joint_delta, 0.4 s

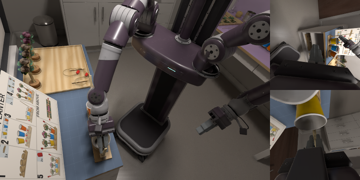R joints -19 48 48 48 73 23 75, 570 69 127, 32 49 -81, -85 53 -1, 11. L joints 78 33 36 126 91 44 49, 247 327 180, 64 -31 -70, 45 -59 67, 0. Torso joints 766. Base. Camera 729 242 762, -58 -34 -75, -64 76 15

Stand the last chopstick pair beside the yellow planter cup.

R501511514482516498482489 B500500500
